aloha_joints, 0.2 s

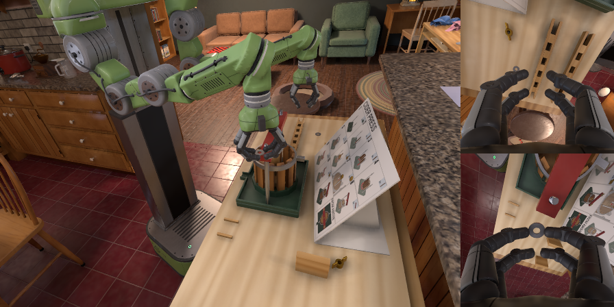R joints -11 35 60 19 120 145 86, 638 -100 271, 4 -3 -100, 70 72 1, 20, tips 18 -18 131, 18 18 131, -18 12 128, -18 -12 128. L joints 24 -1 84 29 57 -144 69, 508 389 193, 0 0 -100, -81 -58 0, 28, tips 18 22 146, 18 -22 146, -18 -22 146, -18 22 146. Torso joints 718. Base. Camera 956 -526 668, -58 58 -58, 75 65 -11
[0.422, -0.022, 1.463, 0.498, 0.997, -2.514, 1.198, 0.22, 0.018, 0.022, 0.146, 0.018, -0.022, 0.146, -0.018, -0.022, 0.146, -0.018, 0.022, 0.146, -0.188, 0.606, 1.048, 0.324, 2.098, 2.530, 1.508, 0.16, 0.018, -0.018, 0.131, 0.018, 0.018, 0.131, -0.018, 0.012, 0.128, -0.018, -0.012, 0.128, 0.718, 0.000, 0.000, 0.000]

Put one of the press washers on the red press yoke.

[0.421, -0.022, 1.463, 0.498, 0.998, -2.514, 1.198, 0.22, 0.019, 0.022, 0.146, 0.018, -0.022, 0.146, -0.018, -0.022, 0.146, -0.018, 0.022, 0.146, -0.241, 0.695, 1.028, 0.268, 2.072, 2.562, 1.475, 0.04, 0.018, -0.015, 0.129, 0.018, 0.012, 0.128, -0.018, 0.012, 0.129, -0.018, -0.013, 0.128, 0.718, 0.000, 0.000, 0.000]
